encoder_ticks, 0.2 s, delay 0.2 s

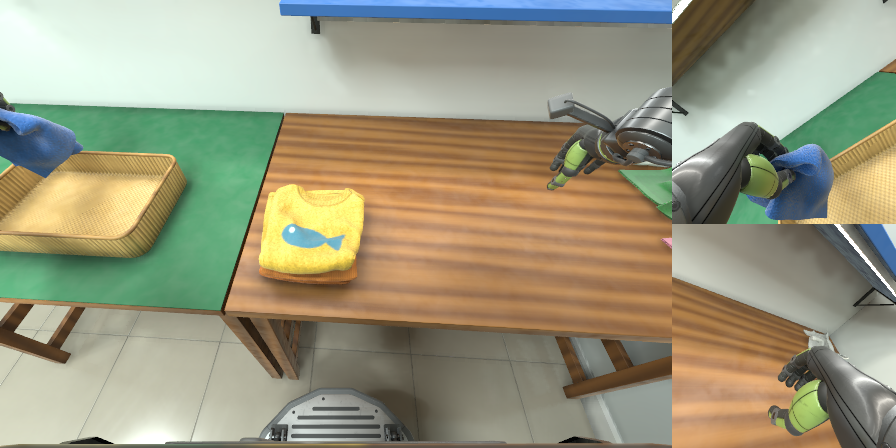R joints 121 75 -122 112 -125 68 -102, 505 -415 126, 13 0 -99, 84 -54 11, 35, tips 15 22 124, 21 72 126, 4 72 126, -12 72 122, -28 75 109. L joints 87 74 -71 56 105 -51 -28, 571 608 198, 33 -3 -94, -94 5 -33, 5, tips 15 -38 124, 21 -60 126, 3 -56 126, -13 -51 122, -27 -52 109. Torso joints 309. Base. Head 0 52. Camera 97 1 491, 62 0 -78, 0 -100 0
3421,2900,663,3317,629,2819,891,35,15,22,124,21,72,126,4,72,126,-12,72,122,-28,75,109,3036,2894,1239,2690,3240,1468,1728,5,15,-38,124,21,-60,126,3,-56,126,-13,-51,122,-27,-52,109,309,0,0,2048,2047,2634

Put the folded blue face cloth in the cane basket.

3421,2900,663,3317,629,2819,891,35,15,21,125,21,72,126,4,72,126,-12,72,122,-28,75,109,2990,2835,1271,2565,3314,1505,1608,0,21,-79,101,20,-34,115,5,-43,119,-12,-50,122,-27,-52,109,309,0,0,2048,2049,2634
